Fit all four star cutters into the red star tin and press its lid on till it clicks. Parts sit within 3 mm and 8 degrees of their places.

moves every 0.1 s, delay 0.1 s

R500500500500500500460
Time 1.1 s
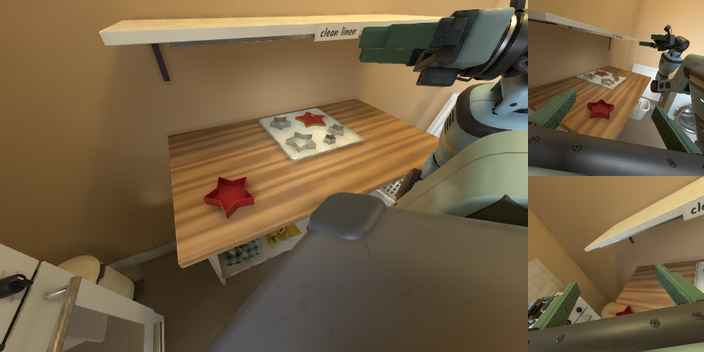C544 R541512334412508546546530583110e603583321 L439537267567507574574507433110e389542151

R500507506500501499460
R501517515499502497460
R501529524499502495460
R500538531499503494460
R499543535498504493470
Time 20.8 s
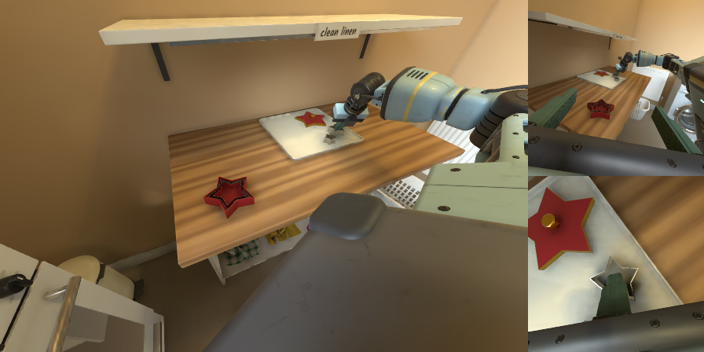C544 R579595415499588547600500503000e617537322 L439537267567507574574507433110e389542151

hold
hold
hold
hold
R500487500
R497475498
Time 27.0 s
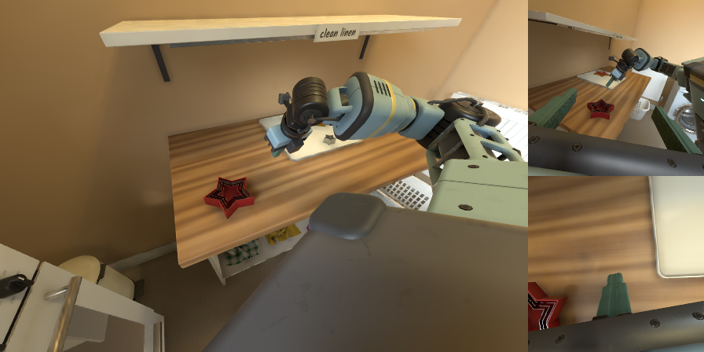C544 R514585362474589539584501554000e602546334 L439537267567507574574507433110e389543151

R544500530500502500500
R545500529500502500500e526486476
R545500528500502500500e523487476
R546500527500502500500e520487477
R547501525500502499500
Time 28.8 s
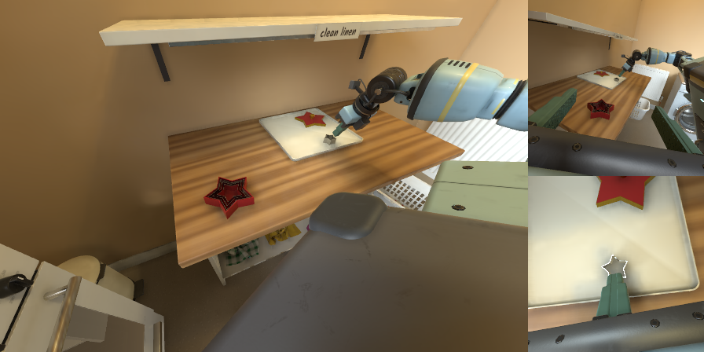C544 R569587393478589540588501547000e627530309 L439537267567507574574507433110e389542151

R495506507
R492511513
R494515512
R497514506
R499509502
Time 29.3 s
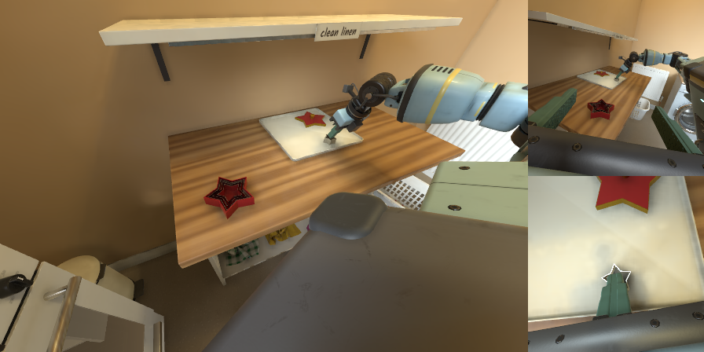C545 R567592397478589540588501547000e624532313 L439537267567507574574507433110e389542151

R500503500501500499510
R500501500500500499509
R500501500500500500500
hold
hold
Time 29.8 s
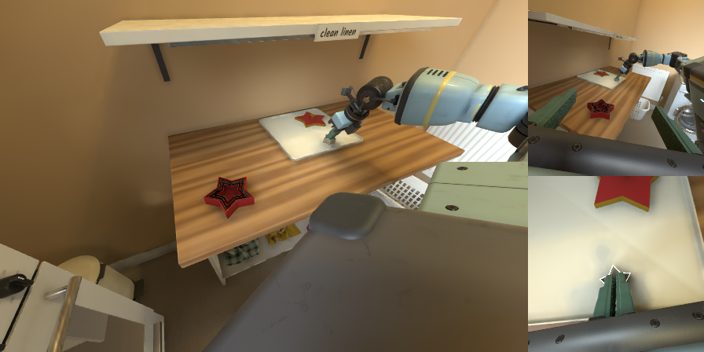C544 R567593397479589541588500547004e624532314 L439537267567507574574507433110e389542151

hold
R500488500e501503499
R497475498e502503498
R483472489500499500500
R468477480
R459487474500498500500
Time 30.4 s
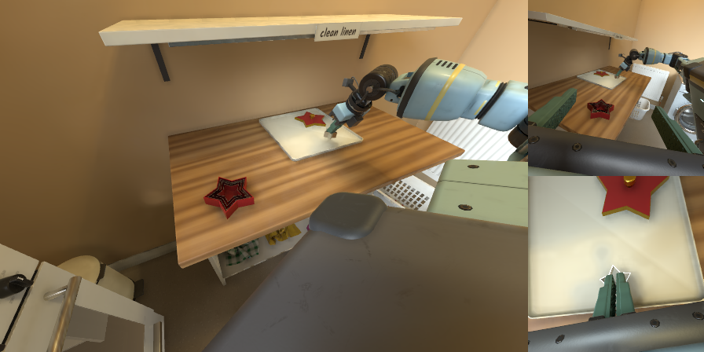C544 R563585395478589540588500547004e624533313 L439537267567507574574507433110e389542151

R456495472500498500500
R456500471500498500500
R455500470500498500500
R456500470500497500500
R456501469
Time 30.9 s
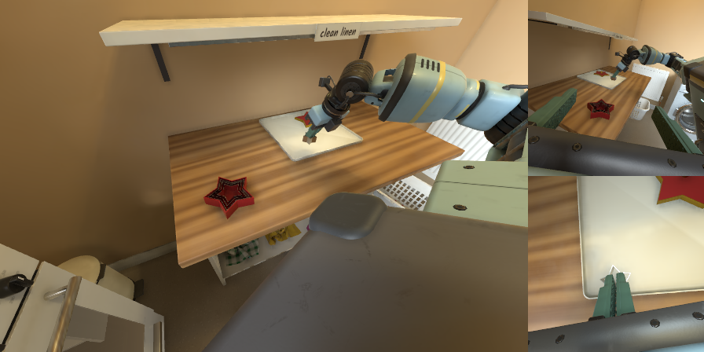C544 R540581380477589540587499550004e619535320 L439537267567507574574507433110e389543151

R457501469500498500500
R457500468500498500500
R458500467500498500500
R458500467500498500500e462517525
R459501466500498500500
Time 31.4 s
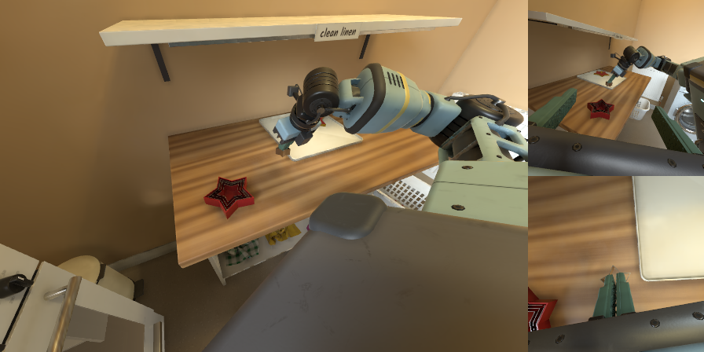C544 R516581362476589540584499554004e605545332 L439537267567507574574507433110e389543151

R460500465500497499500
R461501464
R461501463500498500500
R462502463500498500500
R465503464500498500500e448508508
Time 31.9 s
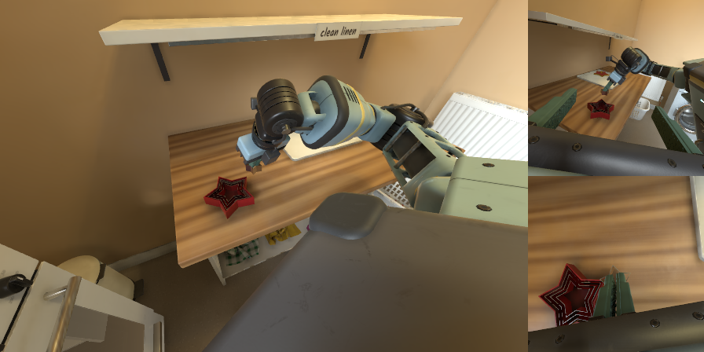C544 R494581343475589539582499557004e579553344 L439537267567507574574507433110e389542151

R473505472500498500500e461504504
R482507481e476501502
R492505490
hold
R500501500
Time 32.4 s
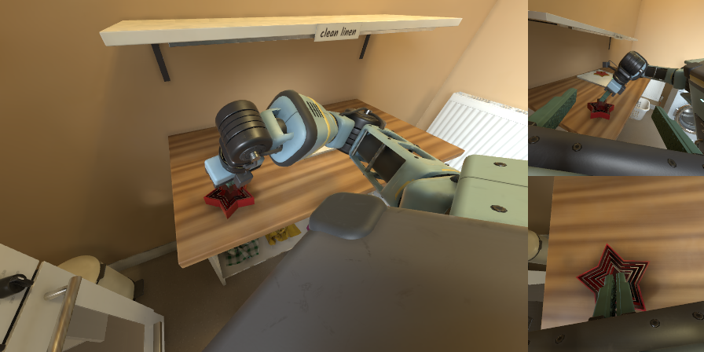C544 R481584329474588539581498559004e560556346 L439537267567507574574507433110e389542151

hold
hold
R498505499
R497510497
R498513498
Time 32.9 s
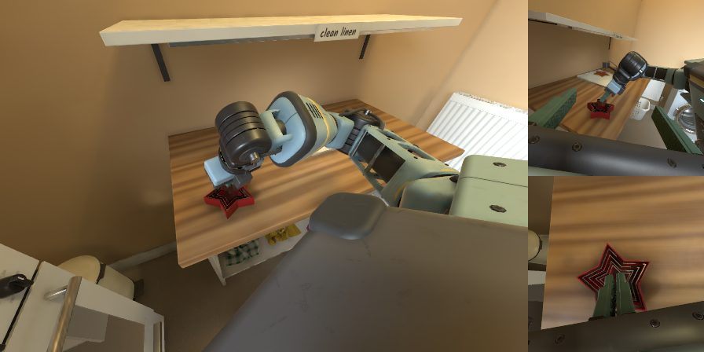C544 R480585329474588539581498559004e559556346 L439537267567507574574507433110e389543151

R499513499
R500514500
R500512500500500501500
R500507500
hold
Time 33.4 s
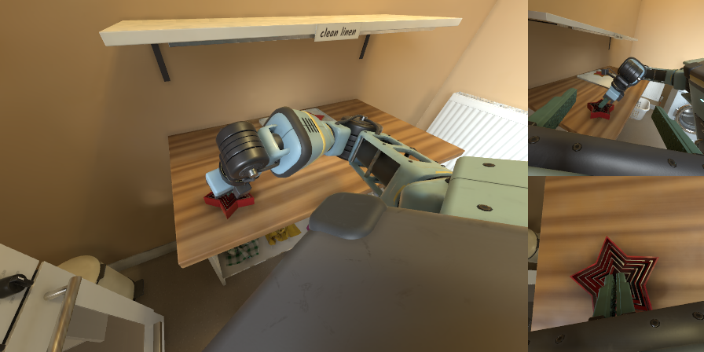C544 R480592329473588538581499559004e560560345 L439537267567507574574507433110e389542151

R500500500
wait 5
R501500500
hold
R500500500
hold
R500500500500500500495
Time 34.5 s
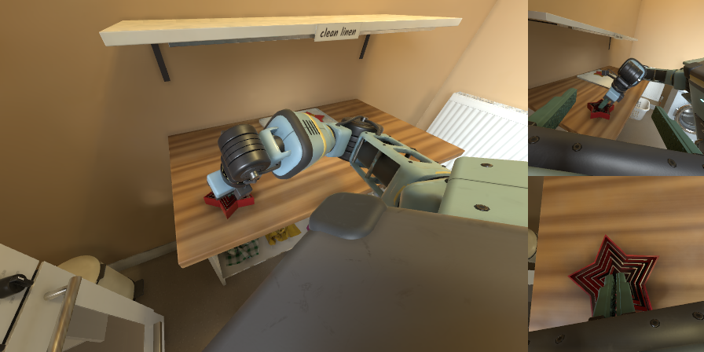C544 R480593329473588538581499559004e560560345 L439537267567507574574507433110e389543151

hold
hold
hold
R501494502
R504483505
R511479514500501500540
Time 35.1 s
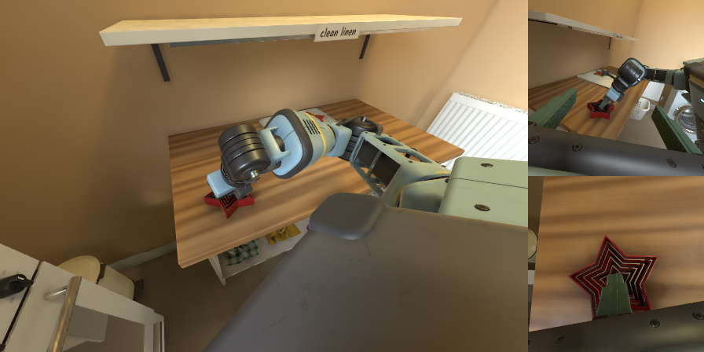C544 R480592329473588538581499559000e561560345 L439537267567507574574507433110e389543151

R521484528500502500500
R528490539500503500500
R531496542501503501500e547487492
R530499542501503501500e546487490
R530500542500503500500e541488488
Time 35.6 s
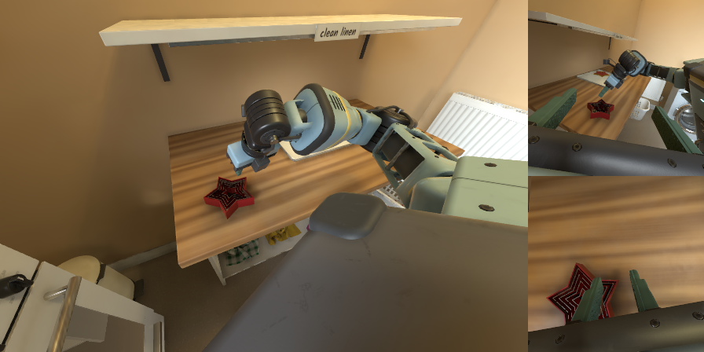C544 R492584345474588540583499556040e578553344 L439537267567507574574507433110e389543151

R530500542500504500500
R531500542501504501500
R531500542501503501500
R530500542501503500500
R530500543501504500500
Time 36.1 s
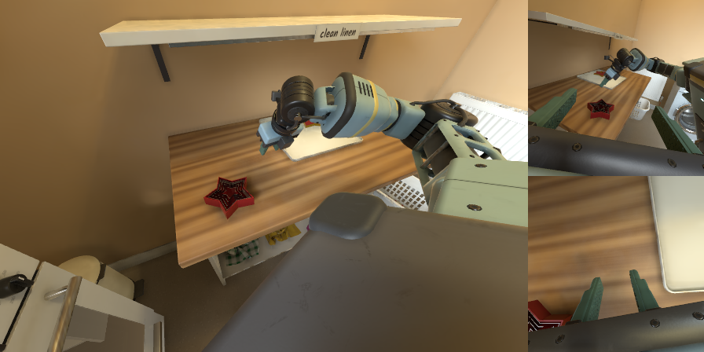C544 R509585368476588542586500550040e598548337 L439537267567507574574507433110e389543151

R531500542500504501500
R531500542501503501500
R530500542501503500500
R530500542501503500500
R530500542501504501500
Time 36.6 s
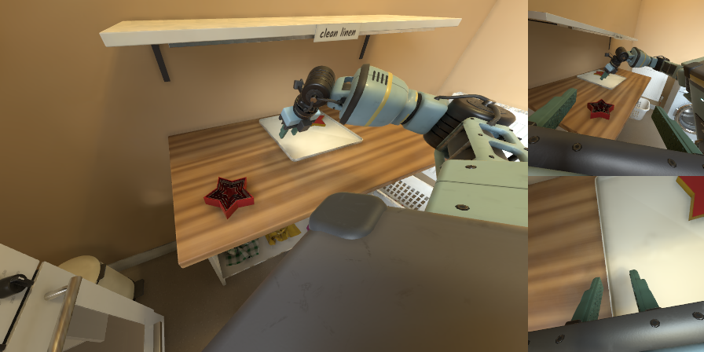C544 R526585392479587544589499545040e606545332 L439537267567507574574507433110e389543151

R531500542501504501500
R531500542500503500500
R530500542501503500500
R530500542501504500500
R530500542501504500500
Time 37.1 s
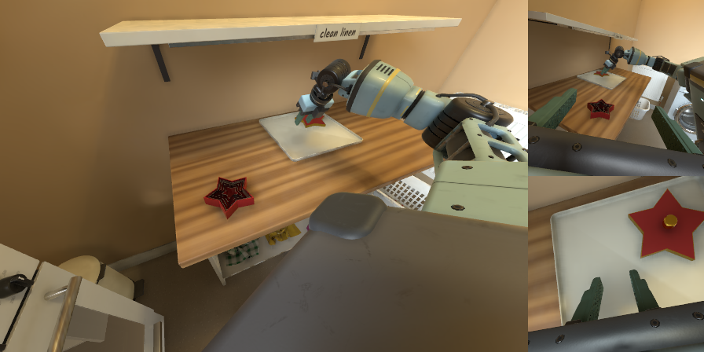C544 R543585415481587546592500539040e605545332 L439537267567507574574507433110e389543151

R529501541501503500500e483504510
R525503535501503500500e482501511
R518504526
R510505515501501500500
R503503506
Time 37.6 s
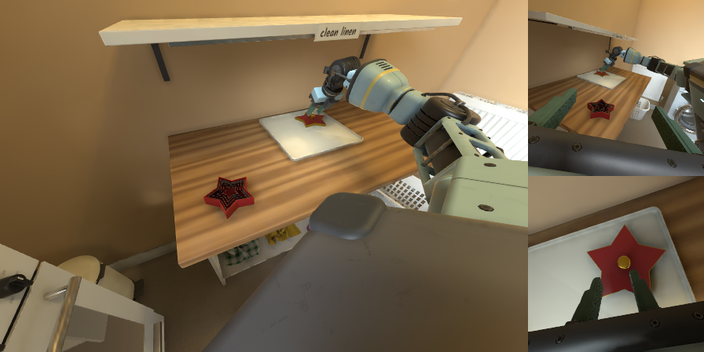C544 R557586435483587547594500534040e596547338 L439537267567507574574507433110e389542151

hold
R500499500
hold
R500502506
R499506515500501500500
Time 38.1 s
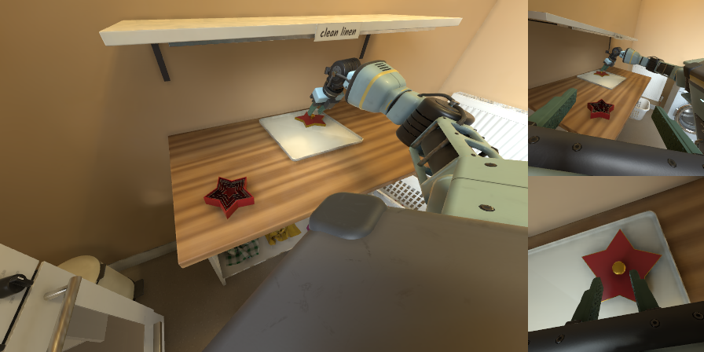C544 R558587437483586548594500534040e595547338 L439537267567507574574507433110e389542151

R498511516
R499516510
R500514503
R500507501
R500502500
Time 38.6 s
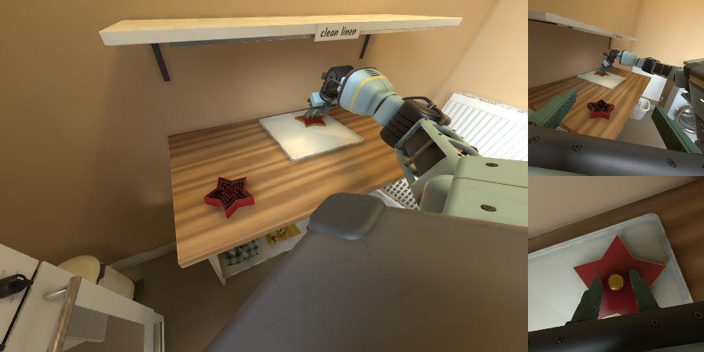C544 R558593442483586548594500533040e587550341 L439537267567507574574507433110e389542151

hold
hold
hold
R500500500500500500460
hold
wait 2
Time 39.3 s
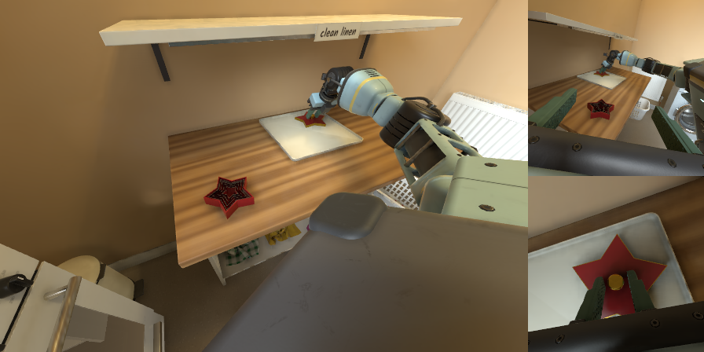C544 R558593442483586548594500533026e588550341 L439537267567507574574507433110e389542151

hold
hold
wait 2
R500486500
R498473497500499500500
R489472483500498500500
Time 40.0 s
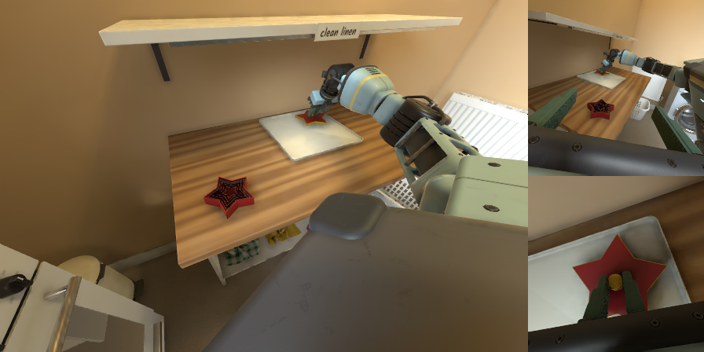C545 R558589442483586548594500533020e587549341 L439537267567507574574507433110e389542151

R479478469500496500500
R473487459500495500500
R469495455499494500500
R468500454499494500500
R467501453499494500500
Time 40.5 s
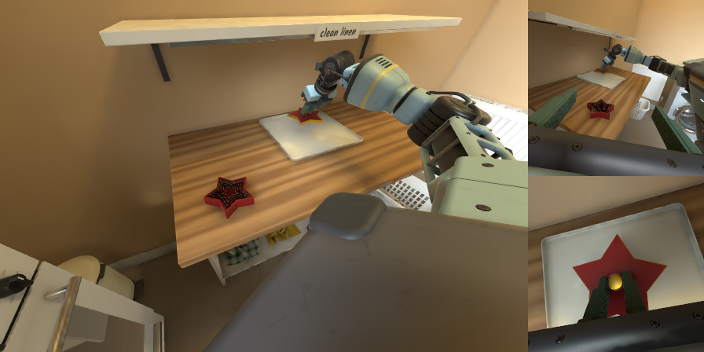C544 R545581423480586547591499541020e599546336 L439537267567507574574507433110e389543151

R468501453499494500500
R468501454499494500500
R468501454499494501500
R467501454499494501500
R468500454500494500500
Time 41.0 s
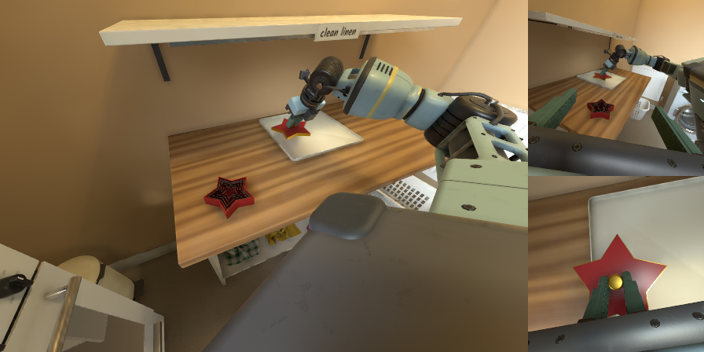C544 R527581398474586544586500550020e606544332 L439537267567507574574507433110e389542151

R468501454500494500500
R468501454499494500500
R468501455499494500500
R469501455500494500500e483503510
R469501455500494500500
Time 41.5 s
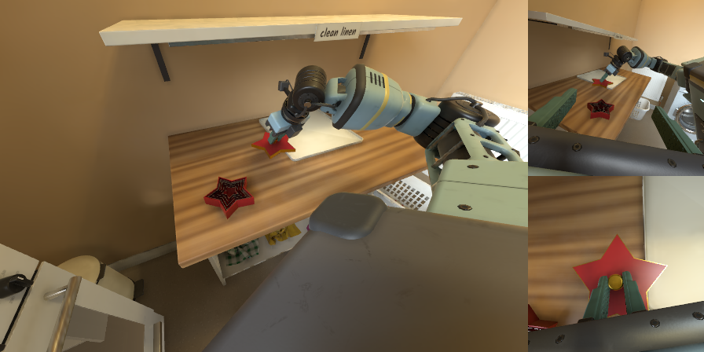C544 R510582372470586541580500560020e602546334 L439537267567507574574507433110e389542151

R469499454499494500500
R469500454499494500500
R468501455500494500500
R469501456500495500500
R469501456500495500500
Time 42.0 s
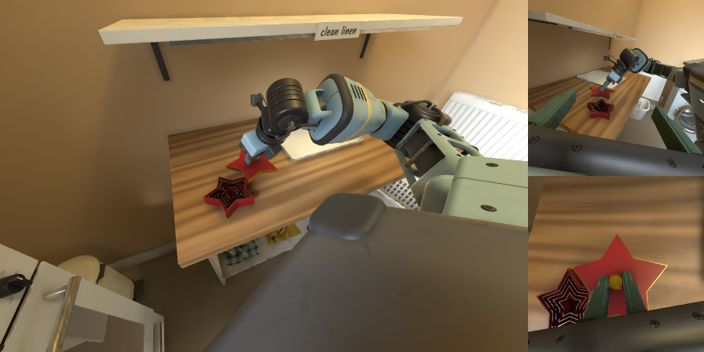C544 R494581350466586538574500567020e588550341 L439536267567507574574507433110e389542151

R470502457500494499500e455508510
R476505465500495499500e464506507
R484508476499497500500
R492506488
hold
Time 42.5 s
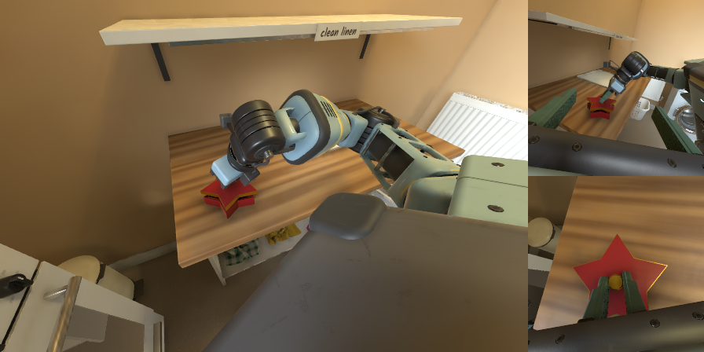C544 R480584329463586534568500574020e567555345 L439537267567507574574507433110e389542151

hold
R500500500
hold
R500504500
R500509500
R500510500
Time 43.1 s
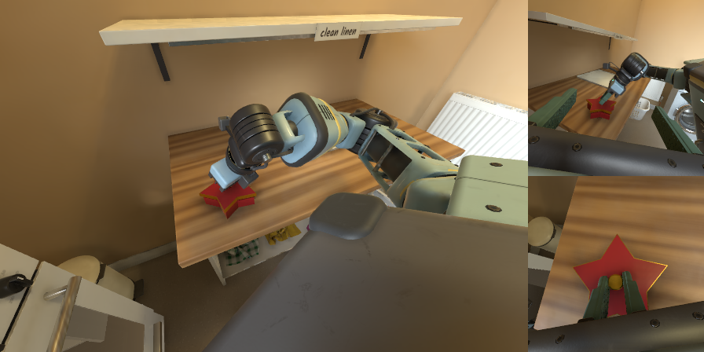C544 R480585328463586534568500574020e566556345 L439537267567507574574507433110e389542151

R500509500
R500505500
R500502500
hold
hold
R500506500
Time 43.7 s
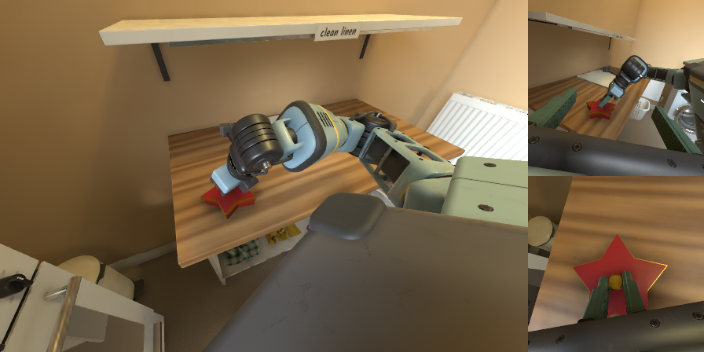C544 R480588328462586534568500574020e567558345 L439537267567507574574507433110e389542151

R499512501
R499517501
R499521501
R499521501
R499519501
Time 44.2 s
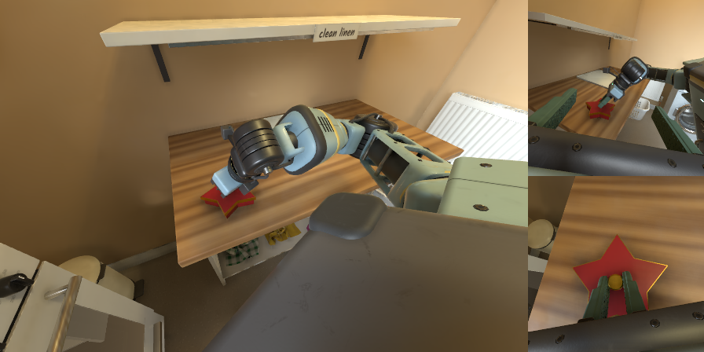C544 R479589329461584536568500573021e567559346 L439537267567507574574507433110e389543152

R499512500
R500505500
R500499499
R500494499
R500493500
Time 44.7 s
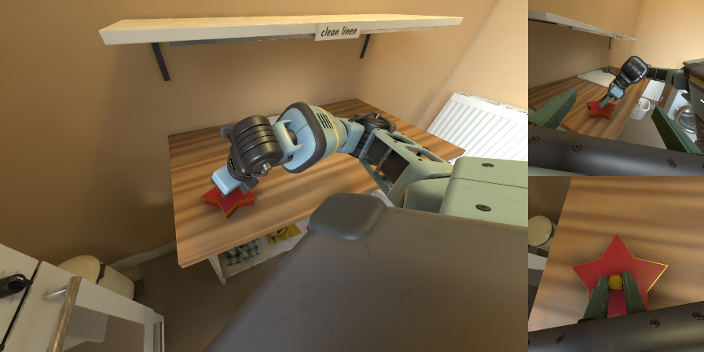C545 R480589328463586534568500574020e567558345 L439537267567507574574506433110e389542151

hold
hold
R500499500
hold
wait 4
R500502499
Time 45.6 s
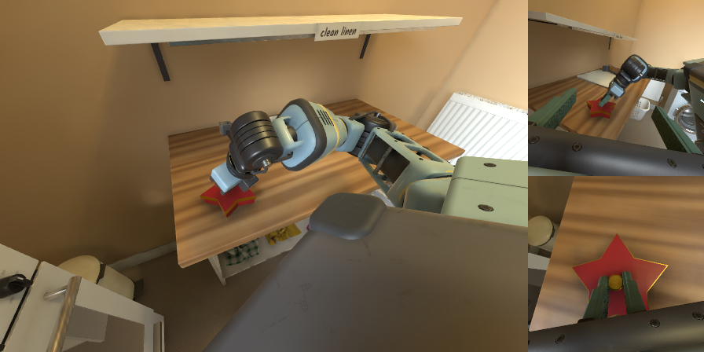C544 R480587328463586534568500574020e566558345 L439537267567507574574507433110e389542151

R500505499
R500504500
R500502501500500499522
hold
hold
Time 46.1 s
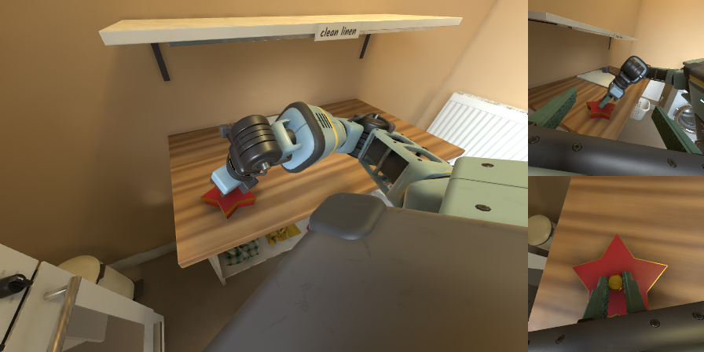C544 R479589328463587534568500574028e566558345 L439537267567507574574507433110e389542151

hold
R500498500
R501487500
R504476503500501500540e500486502
R514474515500504501540e515482500
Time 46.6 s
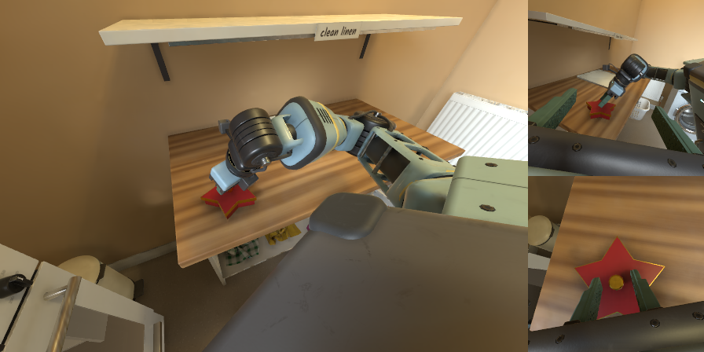C544 R480585329463587534568500574042e566557345 L439537267567507574574507433110e389542151

R526476527500508500540
R536480531500510500534
R541483529500511500500
R544485524500511500500
R543486520500510500500
